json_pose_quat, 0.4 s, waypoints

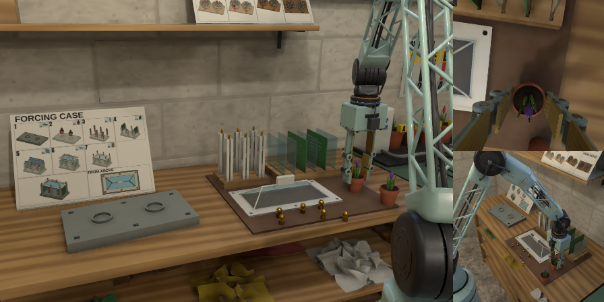R 289 -603 69, 0 0 -100, -65 -76 0, 56. Camera 74 658 550, 47 -83 -32, -87 -49 1
{"arm": {"position": [0.289, -0.603, 0.069], "rotation": [0.000, 0.939, -0.344, 0.000], "gripper": 0.056}}

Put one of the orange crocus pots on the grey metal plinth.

{"arm": {"position": [0.296, -0.595, 0.105], "gripper": 0.047}}
